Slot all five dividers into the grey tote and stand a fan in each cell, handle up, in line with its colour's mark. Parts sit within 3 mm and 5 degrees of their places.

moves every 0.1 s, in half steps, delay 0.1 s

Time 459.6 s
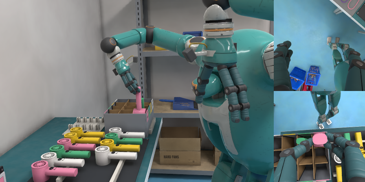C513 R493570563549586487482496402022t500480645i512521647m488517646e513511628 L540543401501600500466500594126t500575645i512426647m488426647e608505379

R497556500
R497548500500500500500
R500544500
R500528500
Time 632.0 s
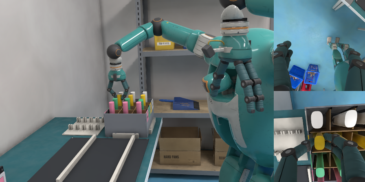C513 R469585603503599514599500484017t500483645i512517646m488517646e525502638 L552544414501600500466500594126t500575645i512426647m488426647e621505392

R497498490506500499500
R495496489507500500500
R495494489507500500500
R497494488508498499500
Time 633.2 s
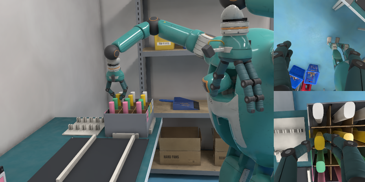C513 R468584599503597525599500484017t500483645i512516646m488517646e519501631 L552543414501600500466500594126t500575645i512426647m488426647e621505392

R500504503495494496500t500506498
Ri500497499
Rt500505498m500495498
R500500500
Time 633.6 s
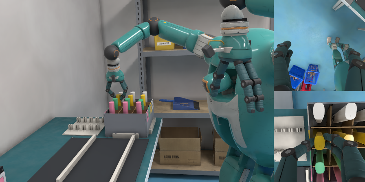C513 R468584599504597523599499487017t500482645i512517646m488517646e519501632 L552543414501600500466500594126t500575645i512426647m488426647e621505392

Rm500495499
hold
Ri500498500
Rt500505499
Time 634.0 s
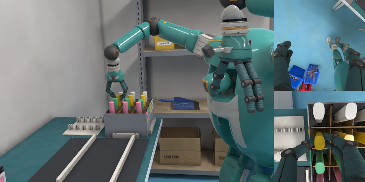C513 R468585599504597523599499487017t500482645i512517646m488517647e519501632 L552544414501600500466500594126t500575645i512426647m488426647e621505392

R500500497
R500500497503500500500i500497499m500495498
hold
hold
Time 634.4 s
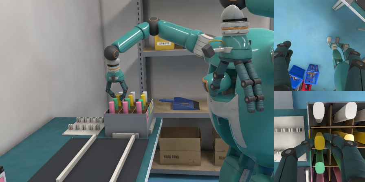C513 R468585599505597524599499487017t500482646i512517646m488517647e519501631 L552544414501600500466500594126t500575645i512426647m488426647e621505392

hold
R500500500
R500502500
hold
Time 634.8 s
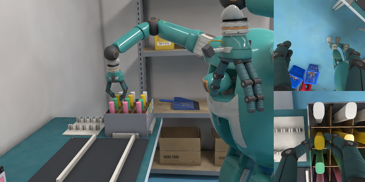C513 R468585599504597524599499487017t500482646i512517646m488517647e519501631 L552543414501600500466500594126t500575645i512426647m488426647e621505392

hold
R500500500
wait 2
Rt500503499i500498499m500497499
Rt500501500i500499500m500499500
Rt500499500i500501500m500501500
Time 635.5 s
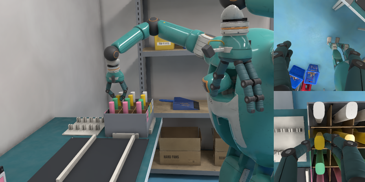C513 R468585599504597524599499487018t500482646i512517646m488517647e518501631 L552544414501600500466500594126t500575645i512426647m488426647e621505392

Rt500498500i500502500m500502500
Rt500497500i500504500m500503500
Rt500496500i500505500m500504500
Rt500491500i500509500m500508500
Ri500507500
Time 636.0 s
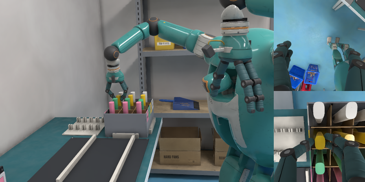C513 R468585599504597524599499487026t500478646i512521647m488521647e518501631 L552544414501600500466500594126t500575645i512426647m488426647e621505392

hold
hold
hold
hold
hold
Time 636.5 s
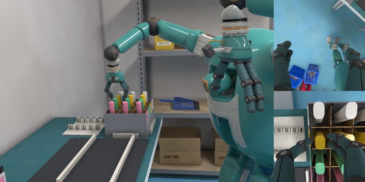C513 R468585599504597524599499487038t500472646i512527647m488527647e518501631 L552544414501600500466500594126t500575645i512426647m488426647e621505392

Rt500501500
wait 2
R500494500
R500484500
R501468498
R502456497
R511446481e508482499
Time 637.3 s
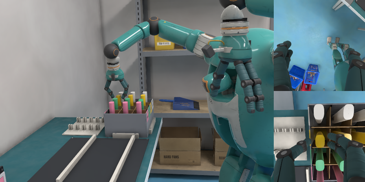C513 R468580599504597524599499487038t500472646i512527647m488527647e520500632 L552544414501600500466500594126t500575645i512426647m488426647e621505392

R524442460e507478493
R536458440e498476486
R545482431501498498500e488482479
R541496436
